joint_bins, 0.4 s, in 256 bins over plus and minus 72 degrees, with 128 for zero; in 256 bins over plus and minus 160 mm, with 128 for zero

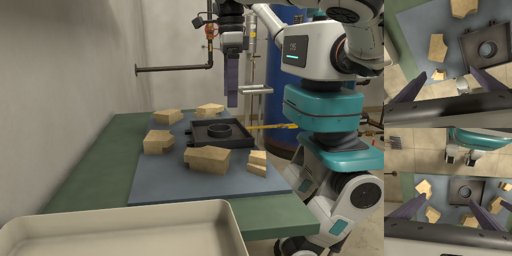R joints 146 31 -109 98 138 -97 63, 360 -129 325, 0 0 -100, 1 100 0, 128. L joints 122 48 -99 112 115 -97 59, 389 202 206, 0 0 -100, -7 -100 0, 128. Torso joints 342. Base. Camera 493 883 356, 1 -94 -33, -100 1 -4

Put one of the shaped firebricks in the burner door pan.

115 128 116 121 115 138 127 237 121 138 130 141 121 130 81 131 127 128 128 128
